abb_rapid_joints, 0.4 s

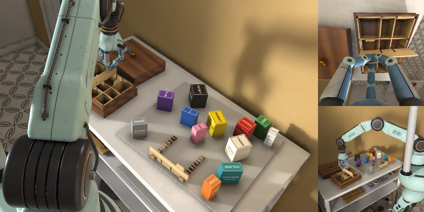R joints -46 59 63 -1 58 -110, 437 468 116, -6 0 -100, -91 40 5, 0, tips 0 -7 145, 6 2 145, -9 6 146. Torso joints 322. Base. Camera -77 -302 824, 51 49 -71, 73 -68 5
MoveAbsJ [-45.7,59.3,62.6,-0.6,57.9,-110.2], vmax, fine, tool0;
g_MoveTo 0.0;
Set_thumb [0.0,-6.7,145.0];
Set_index [5.5,2.1,145.5];
Set_middle [-8.8,5.9,146.2];
Set_torso [321.9];
Set_base [0.0,0.0,0.0];

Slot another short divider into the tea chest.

MoveAbsJ [-44.3,60.3,62.3,2.9,57.2,-111.7], vmax, fine, tool0;
g_MoveTo 17.9;
Set_thumb [0.0,11.5,133.5];
Set_index [-18.0,-10.6,126.0];
Set_middle [16.9,-9.3,126.5];
